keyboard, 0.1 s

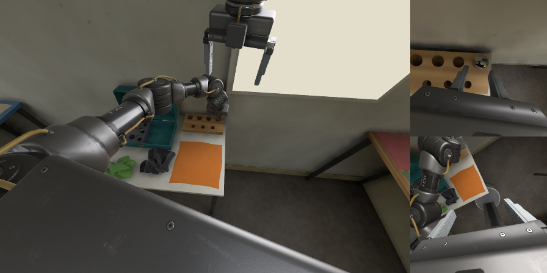R 66 207 330, 0 100 0, 94 0 -34, 110. L 76 640 606, 11 91 40, 96 0 -27, 45. Base. Head 20 55. Camera 741, 0 82 57, 100 0 0

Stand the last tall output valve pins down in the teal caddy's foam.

L> d2 f3 w6
